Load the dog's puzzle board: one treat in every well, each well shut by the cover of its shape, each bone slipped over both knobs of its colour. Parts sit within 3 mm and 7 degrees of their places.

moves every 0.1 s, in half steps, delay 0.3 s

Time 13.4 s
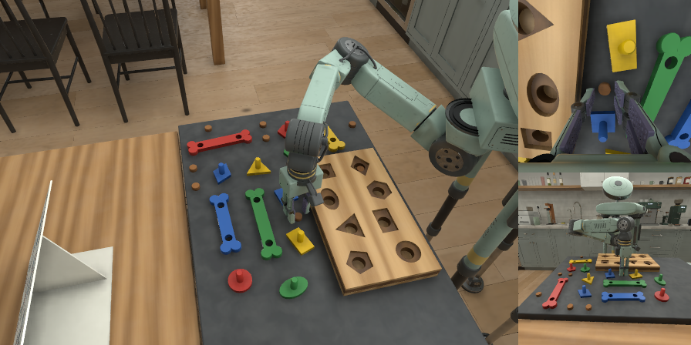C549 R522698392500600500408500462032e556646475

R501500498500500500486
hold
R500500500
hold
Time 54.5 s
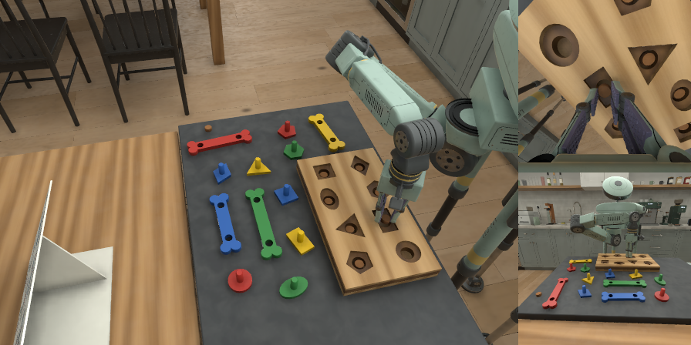C549 R574690384500600500407500538021e557640472

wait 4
R499500502500500500507
hold
R500500500
hold
R498498501500500500504
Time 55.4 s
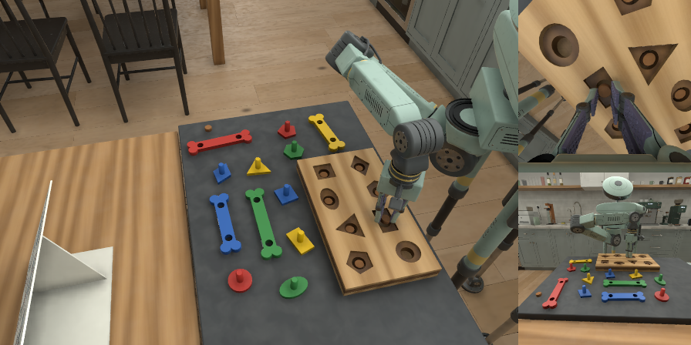C549 R574690384500600500407500538021e557640472

R484486512
R468474527
R444478545
R424490558
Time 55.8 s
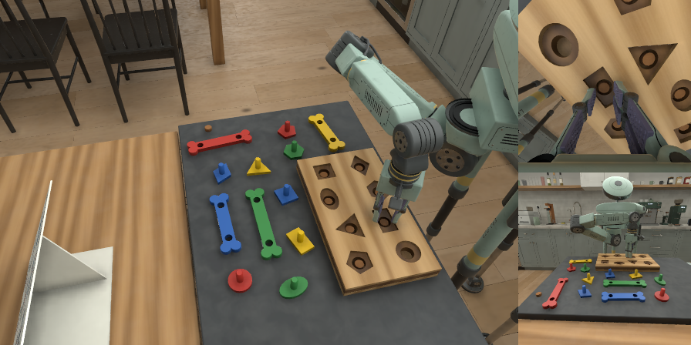C549 R574690385500600500407500538031e557640473

R416498566e539528556
R415500568e548510552
R415500568e551496543
R414500566e545490533
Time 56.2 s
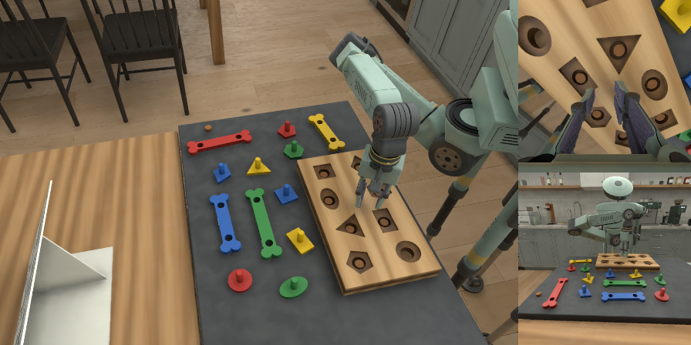C549 R562686394500600500407500538032e561646482

R413500568e532500525
R415500568e528498520
R413502570e525488513
R411500569e514494508
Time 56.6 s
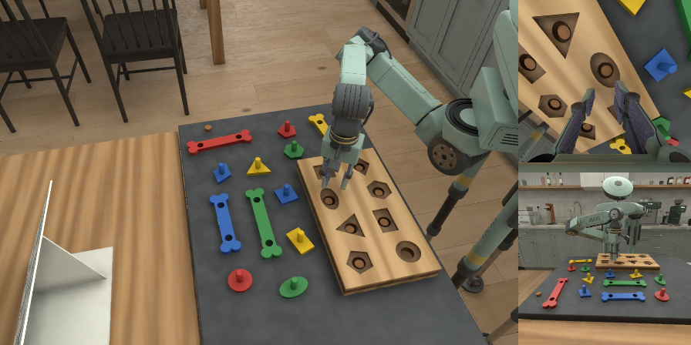C549 R543686409501600500407501538032e571647492

R414500566e498508501
R414500566
R416500566
R413500568
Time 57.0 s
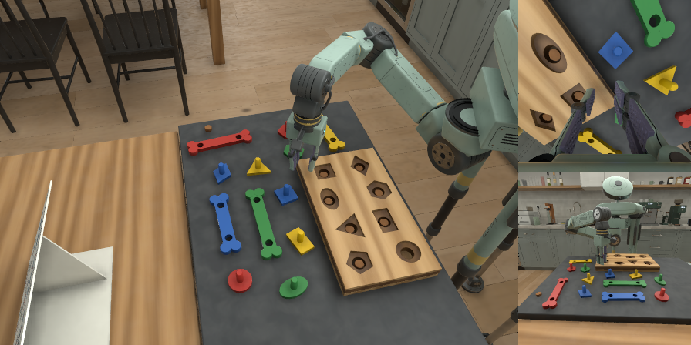C549 R525686424501600500407501538032e576647495

R413502568
R413502568
R414500566
R412500565
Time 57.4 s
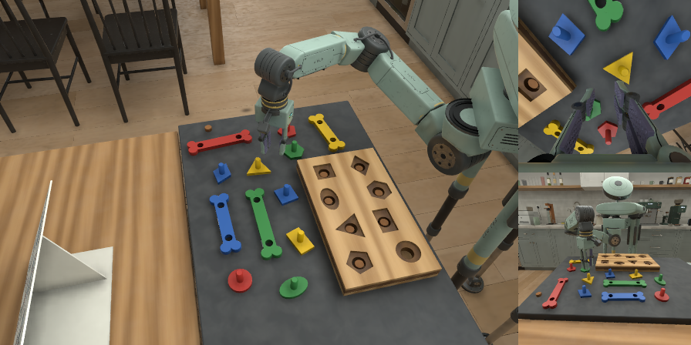C549 R506686439501600499407501538032e573650494

R412500565
R411500569
R412500565
R414500564
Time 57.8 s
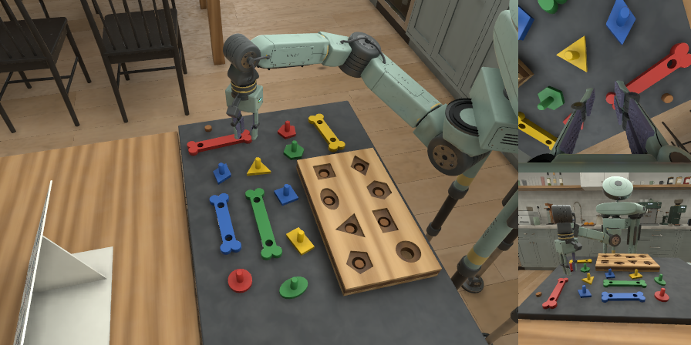C549 R487686453501600499407501538032e566651489

R428502553
R441502542
R459502528
R478502513
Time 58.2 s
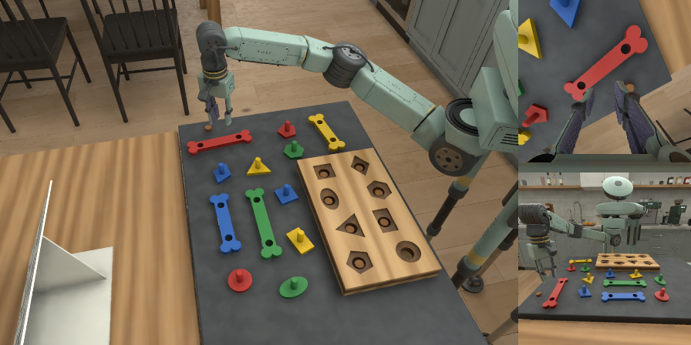C549 R469686468501600499407502538032e554651476

R488502505
hold
hold
hold
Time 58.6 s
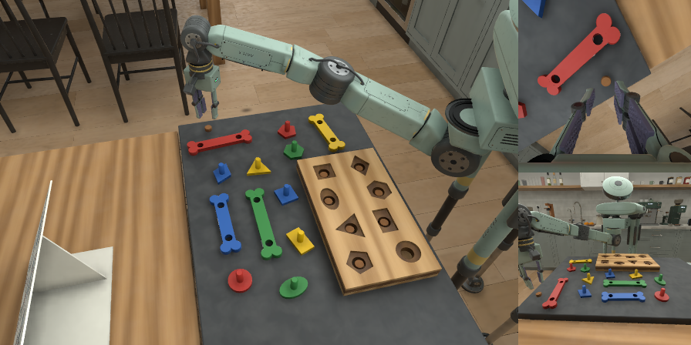C549 R460687475501600499408501538032e545651460

hold
R501520498
R501540498
R500552500
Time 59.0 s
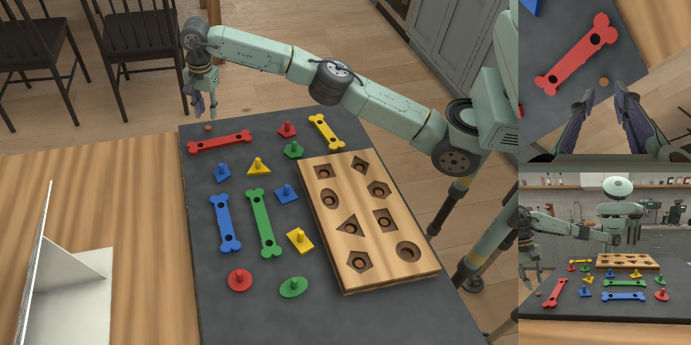C549 R459687475500600500407500538032e545651460

R499546498
R500532500
R500514500
hold
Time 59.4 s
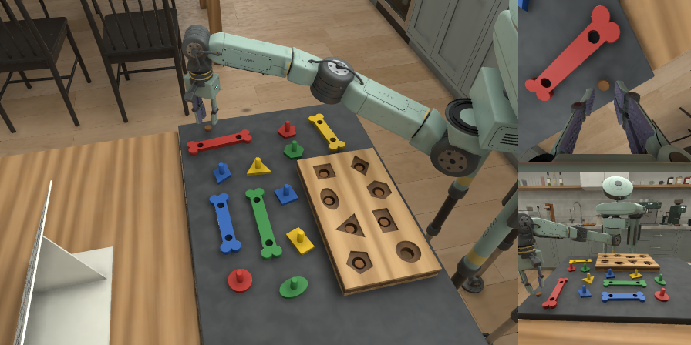C549 R459694475500600500407500538032e547655466

R500500500
R500500500500500500486
hold
hold
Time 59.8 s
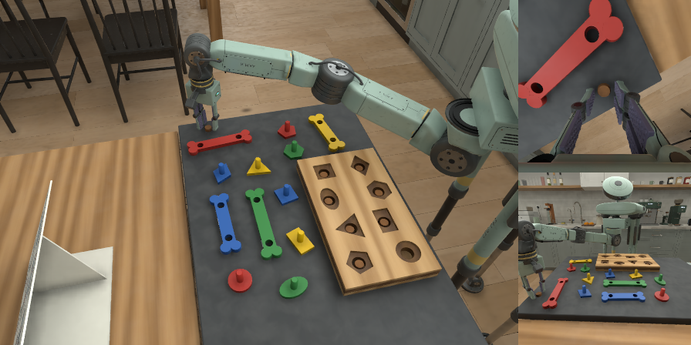C549 R459699475500600500407500538032e547657468

hold
hold
hold
R500496500
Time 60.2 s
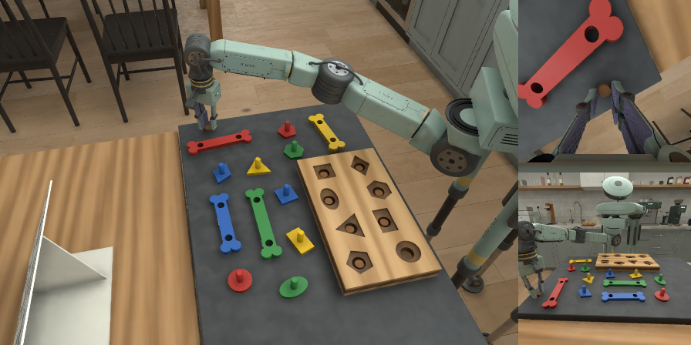C549 R459699475500600500408500538021e547657468

R503476497
R509452490
R528440474
R549442455
R566462441
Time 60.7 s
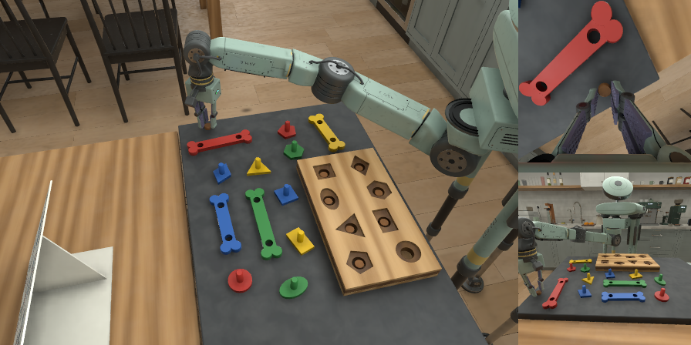C549 R460695474500600500407500538021e547656468

R576482434
R579496430
R580500428
R580502428
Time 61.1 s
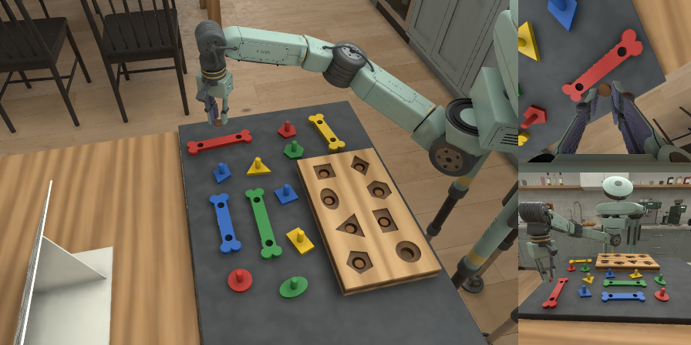C549 R471685464499600501407499538021e555650477

R578502428
R578500428
R580500428e520502518
R580500426
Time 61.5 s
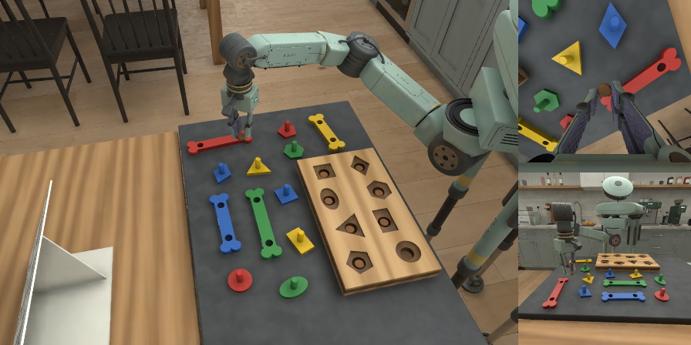C549 R488685449499600501407499538021e565649487

R580502426
R577502430
R577500430
R578500428
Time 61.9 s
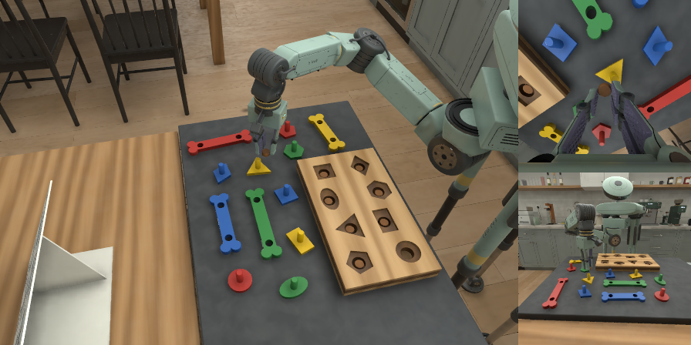C549 R506685433499600501407499538021e570648491

R580500426
R578500428
R578500428
R578500428
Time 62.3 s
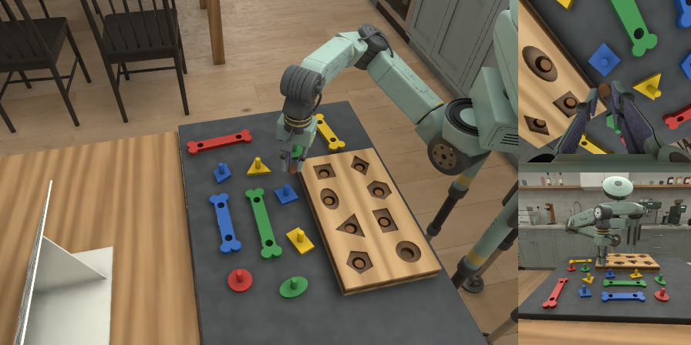C549 R523685418499600501407499538021e571645491

R578500426
R578500428e476480465
R580502428e458500457
R580500428e450504449
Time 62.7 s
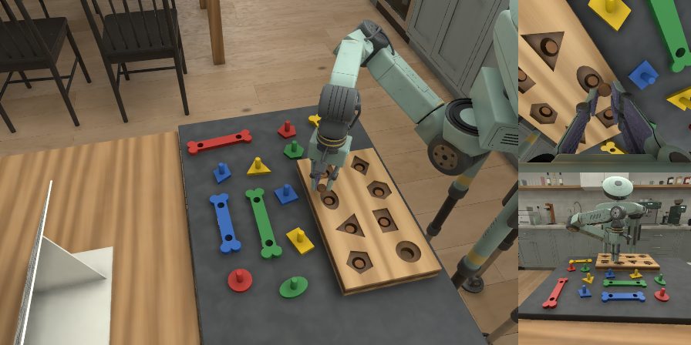C549 R540685402499600501408499538021e570640487

R578500426e444506439
R578500426e447498428
R580502426e446502417
R580502428e443510406
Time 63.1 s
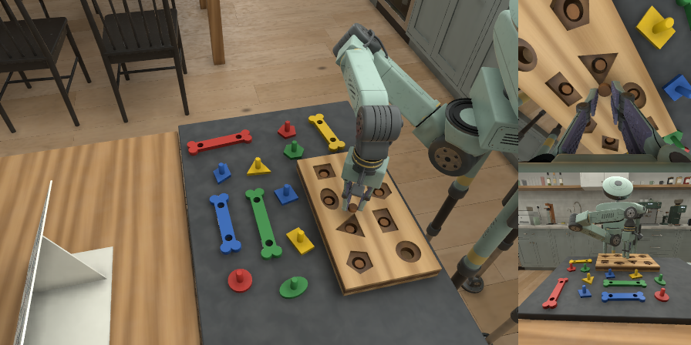C549 R557685387499600501408499538021e562638477

R575504429e450506401
R564514441e465502416
R549522455e469516430
R527522476e477524456
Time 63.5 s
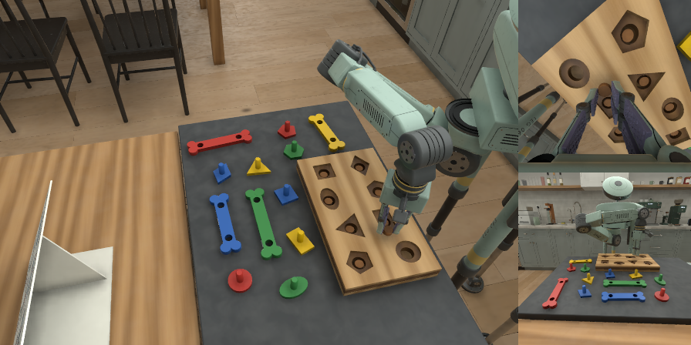C549 R574685371499600501407499538021e550638459

R508518492
R500512500
R500506500
hold
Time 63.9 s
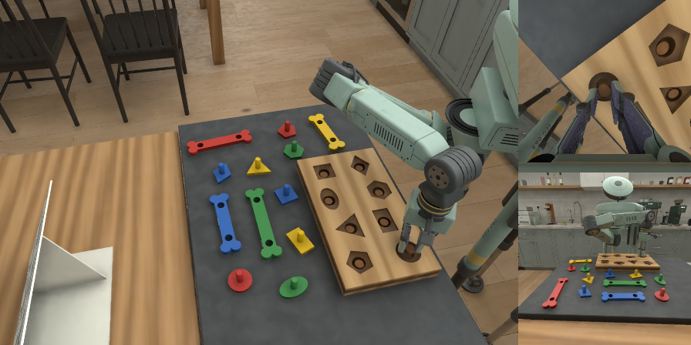C549 R583689363500600501407499538021e543640443

hold
R500500500500500500507
hold
hold
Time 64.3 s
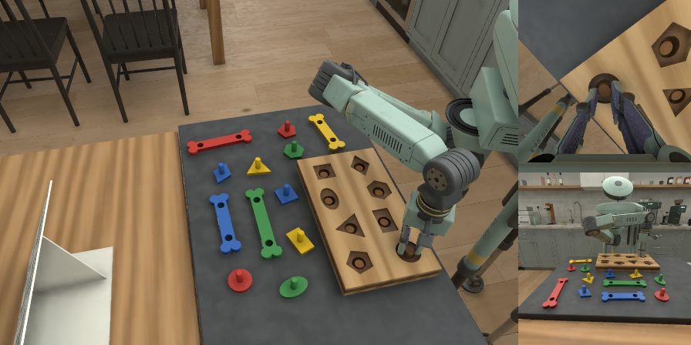C549 R583690363500600500408500538021e543641443

hold
R498498501
R485486510
R467476522
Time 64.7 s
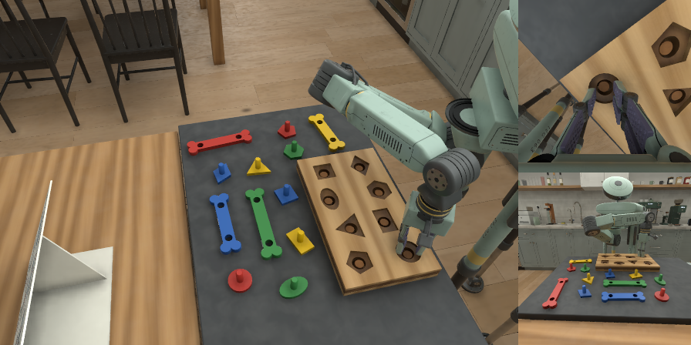C549 R583690363500600500408500538028e543641443

R444480539500500500497
R424488552
R416496556e522526580
R414500557e532512579
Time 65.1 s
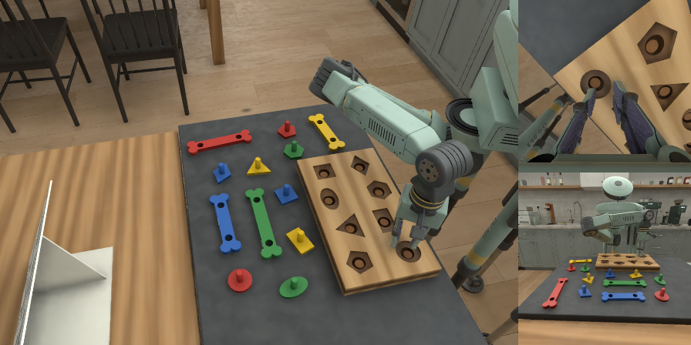C549 R578687366500600500407500538028e544642447

R413500559e533512571
R413500559e540498567
R414500557e538498558
R416500558e537494547
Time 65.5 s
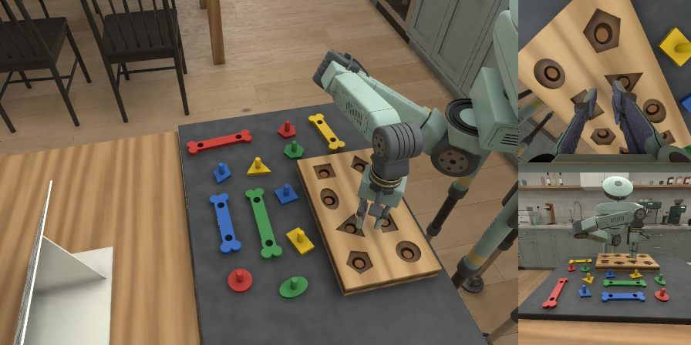C549 R559686379500600500408500538025e548647464

R414502557e535492540
R414500557e525498530
R414500557
R414502557e516500519
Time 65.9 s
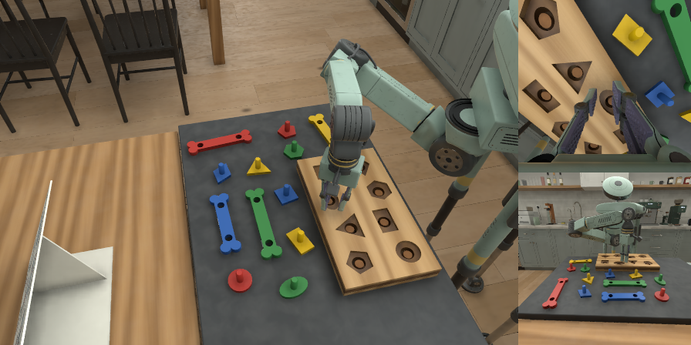C549 R541686392501600500408501538025e556648477

R426502550e520482512
R442502538e513486506
R465502522
R486502507
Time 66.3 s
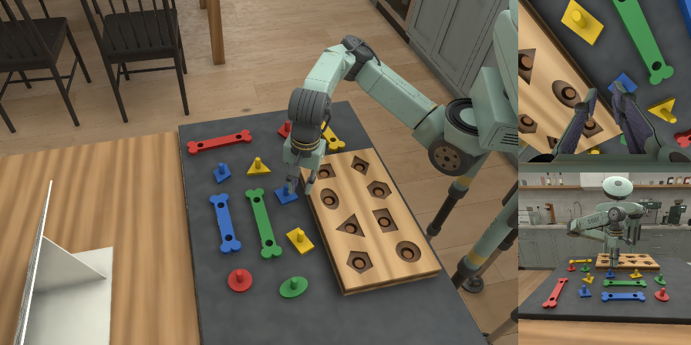C549 R522686404501600500408501538025e561648482

hold
R500500500
R500500500
hold
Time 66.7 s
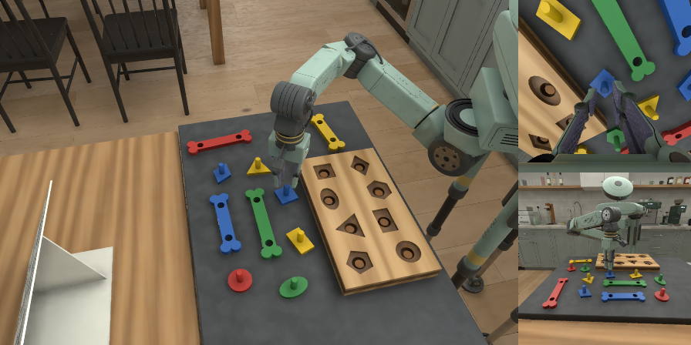C549 R516687408500600500407500538025e562647483

R500502500
R500514500
R500526500
R500532500
R502532501
R500522500
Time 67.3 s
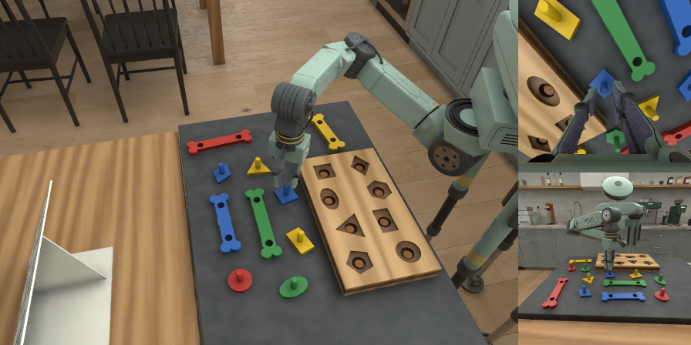C549 R516688409500600500408500538025e562647483

R500510500
R500504500
hold
hold
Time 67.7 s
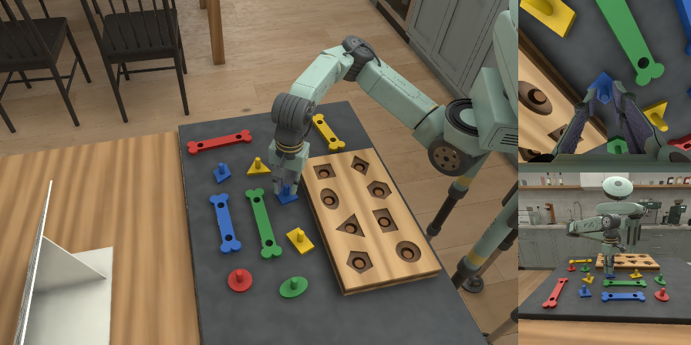C549 R516694409500600500408500538025e562650484

R500500500500500500482
hold
hold
hold
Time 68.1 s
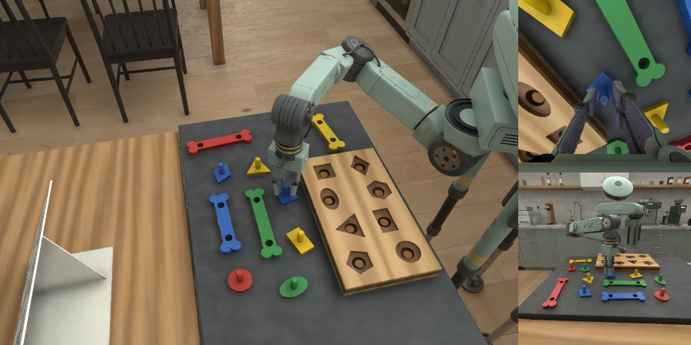C549 R516695409500600500408500538025e562651484

hold
hold
R500494500
R500472500
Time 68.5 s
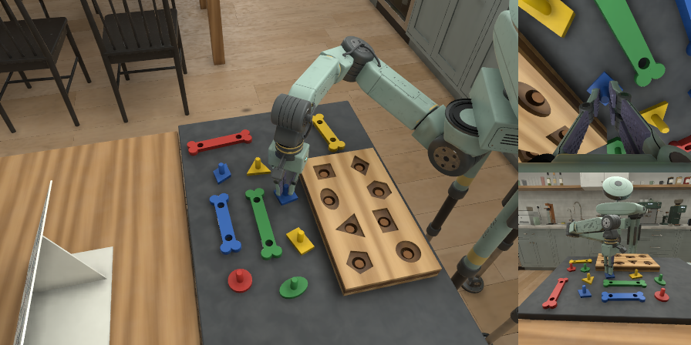C549 R516695409500600500408500538014e562651484

R506448502500502500500
R531442515500508500500
R560452533500516500500
R580470542500520500500
